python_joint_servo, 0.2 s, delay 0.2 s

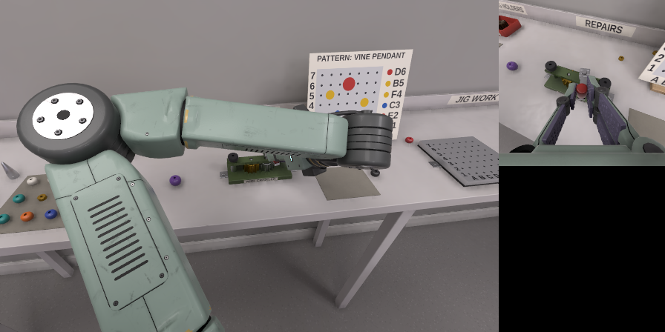R joints -43 115 77 133 109 107 -115, 679 -70 99, 69 37 -62, 48 -88 0, 17. Torso joints 557. Camera 240 0 445, 76 0 -66, -1 -100 0
arm.servo_j([-0.757, 2.000, 1.336, 2.322, 1.896, 1.875, -2.006])
arm.gripper.move(0.017)
torso.move(0.557)

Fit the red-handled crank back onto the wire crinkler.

arm.servo_j([-0.758, 1.998, 1.336, 2.320, 1.892, 1.873, -2.001])
arm.gripper.move(0.036)
